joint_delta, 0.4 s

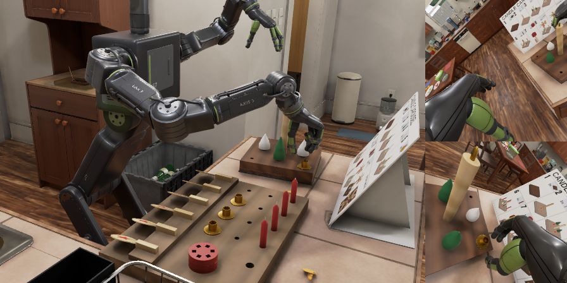R joints 74 25 -62 75 72 -70 -7, 605 -66 108, 1 -2 -100, 65 76 -1, 36, tips 15 21 124, 24 72 125, 7 73 125, -10 40 66, -21 39 59. L joints 120 83 -71 125 96 -101 42, 340 341 320, 0 0 -100, -100 0 0, 96, tips 15 12 123, 21 -106 124, 4 -106 125, -13 -107 122, -28 -104 102. Torso joints 458. Base. Camera 813 -1186 563, -37 85 -37, 91 41 3

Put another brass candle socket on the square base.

R478657515667509493502501t500500500i500501500m500500500r500500500l500499501 L499502499501499502499500 T501 B500500500
